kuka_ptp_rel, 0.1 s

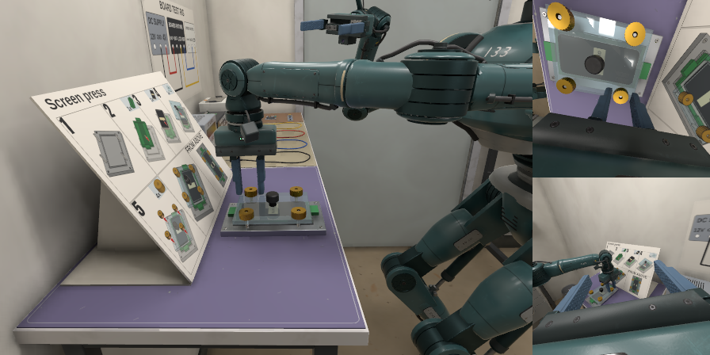R joints 58 34 -16 136 -126 75 22, 438 -96 343, 76 65 -7, 65 -75 13, 110. L joints 94 20 -92 53 -86 92 121, 608 164 50, -1 -1 -100, 100 -4 -1, 33. Torso joints 277. Base. Camera 543 748 304, 5 -93 -37, -100 -4 -4

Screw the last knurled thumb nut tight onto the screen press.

L: PTP_REL {A1 0.10, A2 0.00, A3 -0.14, A4 0.04, A5 0.08, A6 -0.03, A7 12.91}
